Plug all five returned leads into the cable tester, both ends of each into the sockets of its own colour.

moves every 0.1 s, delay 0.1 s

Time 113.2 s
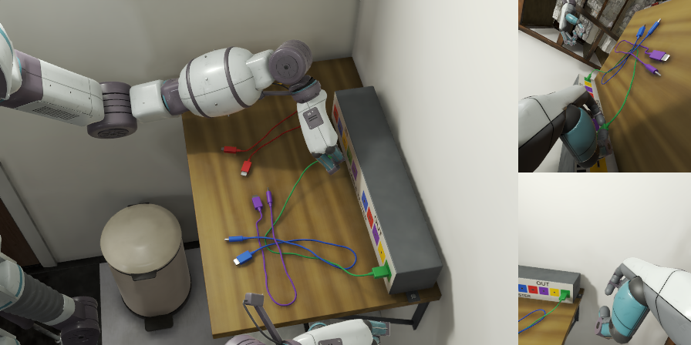C554 R535766351527586544596472494014t524534633i526583636m509554593e419745243 L539793467544590505481503598000t524456633i527427635m509444578e411780495

L507500503t502491496i502509495
L507500503
L506501501t501491496
L504501500
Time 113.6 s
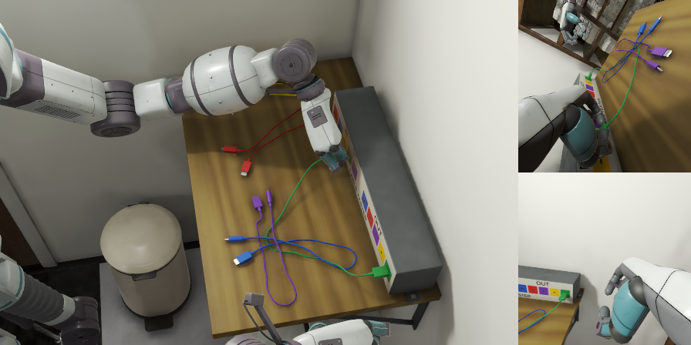C554 R535766351527586544596472494014t524534633i526583636m509554593e419745243 L542793468543590505482503598000t524456633i527427635m509444579e413779496

L503500500500500499500
L503500500
L503501500
L503500501
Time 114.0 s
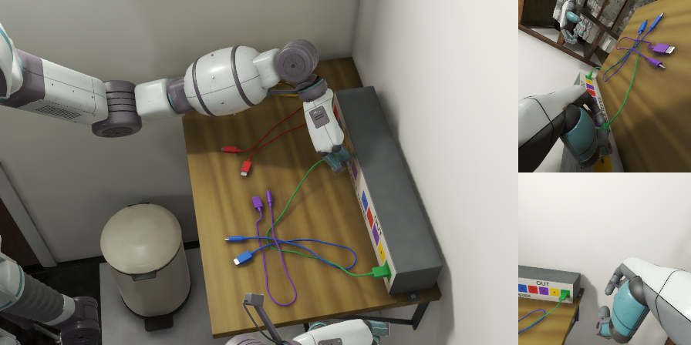C554 R535766351527586544596472494014t524534633i526583636m509554593e419745243 L543793468544590505482503598000t524456633i527427635m509444579e414779495

L503501502t501489495i501511494m500500499
Lt501487494i502513493
L504501501t502485493i503515492
L505501500t502483492i503517491
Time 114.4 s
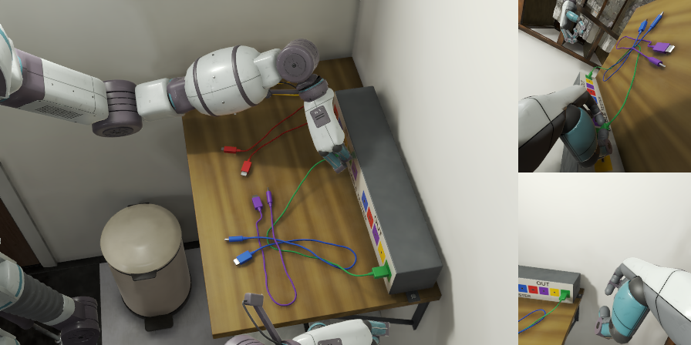C554 R535766351527586544596472494014t524534633i526583636m509554593e419745243 L543793468544590505482503598000t525456633i527427635m509444578e415778495

L506501500t502481490i504519489
L507501500t502480489
L507500501
hold
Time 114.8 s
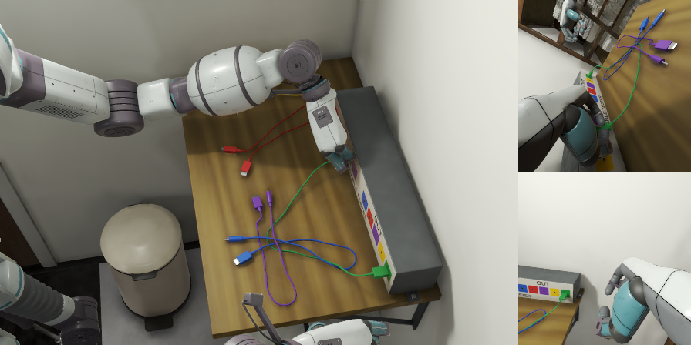C554 R535766351527586544596472494014t524534633i526583636m509554593e419745243 L545793468544590505482503598000t526456634i527428635m509444578e416778495

L503501500
L501501500
L500501500
hold
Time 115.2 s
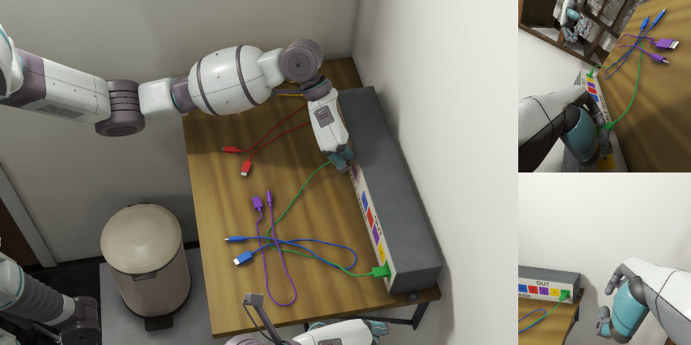C554 R535766351527586544596472494014t524534633i526583636m509554593e419745243 L545793468544589505482503598000t525456634i527428635m509444578e416778495

hold
hold
L499501499t500483491i503516491
L497501499t500487493i503512493m500499499
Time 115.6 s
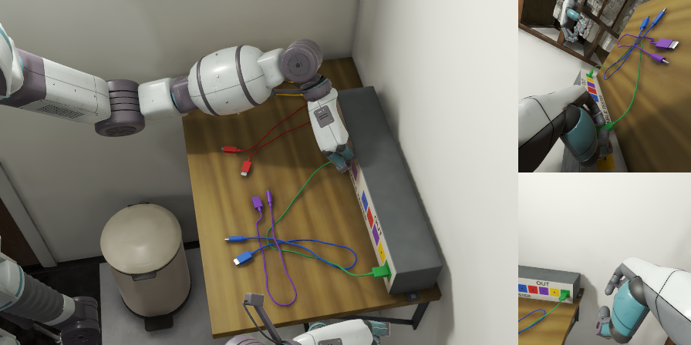C554 R535766351527586544596472494014t524534633i526583636m509554593e419745243 L545793468544589505482503598000t525456634i527428635m509444578e416778495

L495502499t500491495i502508496
L492501498t500494496i501506497m500500499
L488500497500496501500t500495497i500505498
L484500495499491503500i500504498m500501501e484511493
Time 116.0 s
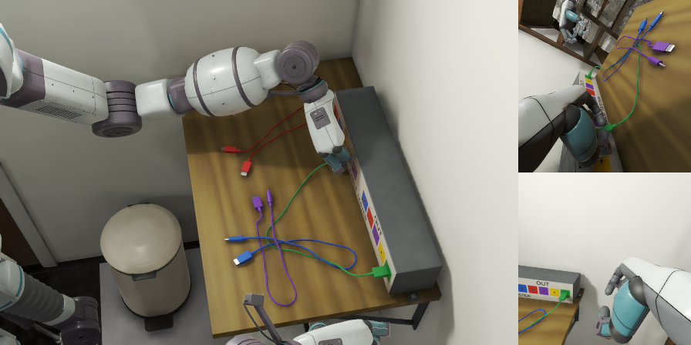C554 R535766351527586544596472494014t524534633i526583636m509554593e419745243 L542794467544590506480503598000t524457634i527428635m509444577e413779495

L477503494498483505500
L473504492497476506500
L472506491497474506500t501494497i501505498
L474508491496475505500t501493496i501506497e472520477
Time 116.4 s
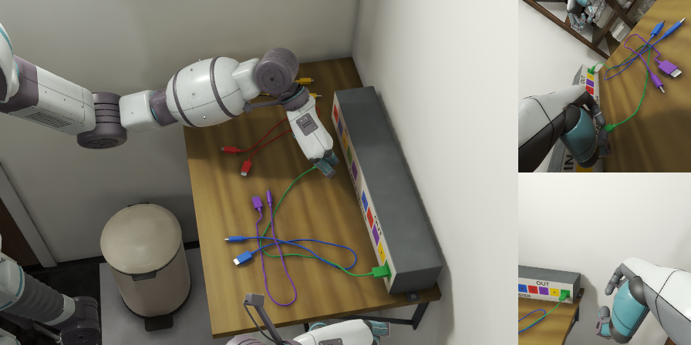C554 R535766351527586544596472495014t524534633i526583636m509554593e419745243 L532795465535593513456504590000t523457634i527428635m509444578e405784492

L478512494496478504500t501492496e475518475
L483514495497481504500t501491495i501507496
L489513497498488503500t502490495i502508496
L493514498499494501500i502509496
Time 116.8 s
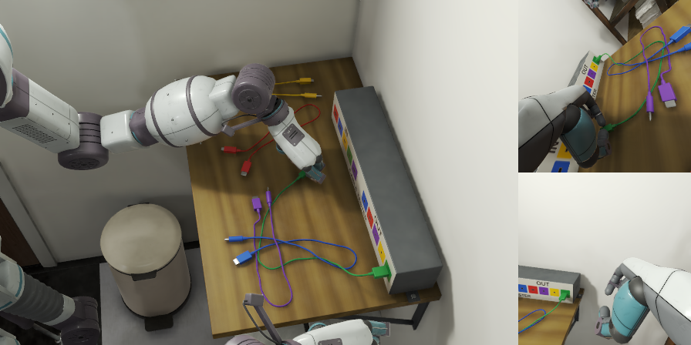C554 R535766351527586544596472494014t524534633i526583636m509554593e419745243 L523800463524595517431504572000t523456633i527428635m509444578e394792483

L497512499t501491496i501507497
L499509499t501494497i500505498
Lt501495498i500505497
hold
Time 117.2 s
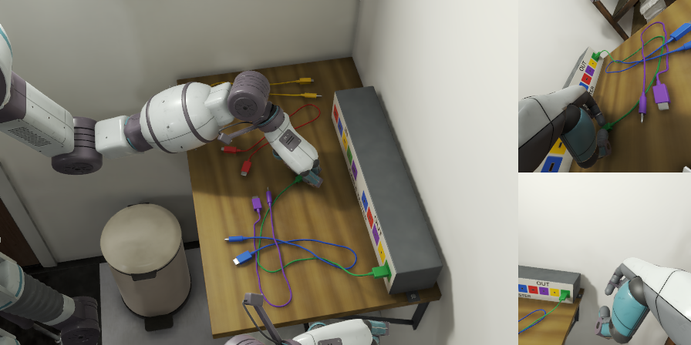C554 R535766351527586544596472494014t524534633i526583636m509554593e419745243 L522804463524596518429505570000t523456633i527427636m509444578e391793480

Lt502494498i501507496
Lt502493497i501508496
Lt503492497i502509496
Lt503491496i502510495
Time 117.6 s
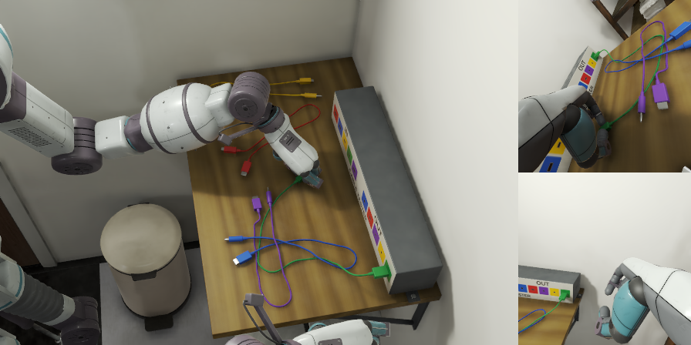C554 R535766351527586544596472494014t524534633i526583636m509554593e419745243 L522804463524596518429505570000t523456633i527427635m509444578e391793480

hold
Lt501496499i501504498
Lt499500500i499500500
Lt499501500
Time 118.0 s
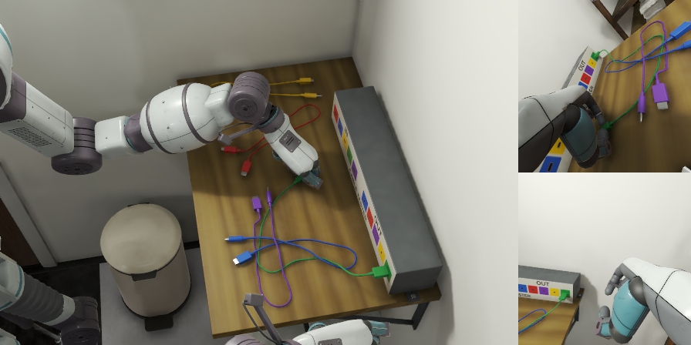C554 R535766351527586544596472494014t524534633i526583636m509554593e419745243 L522804463524596518429505570000t523456633i527427635m509444578e391793480

Li500499500
Lt500502500i500498500
Li500498500
Lt501506501i499494500m500500502
L500501500t501506500i499493500m500501507
